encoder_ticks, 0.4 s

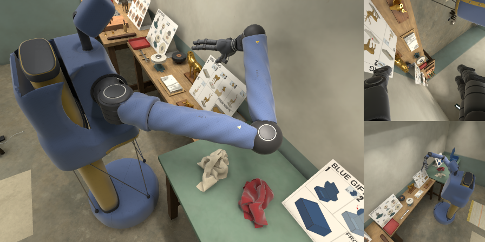R joints 91 53 -65 114 -62 44 27, 639 -71 1178, -22 80 -56, -75 23 62, 152, tips 0 -92 177, 15 90 178, -15 90 178. Torso joints 587. Base. Camera -54 -917 1773, 37 58 -72, 85 -52 2
3080,2650,1312,3340,1342,2547,2361,152,0,-92,177,15,90,178,-15,90,178,587,0,0,2048

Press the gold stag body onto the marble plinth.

3175,2565,1221,3334,1354,2544,2349,152,0,-92,177,15,90,178,-15,90,178,588,0,0,2048
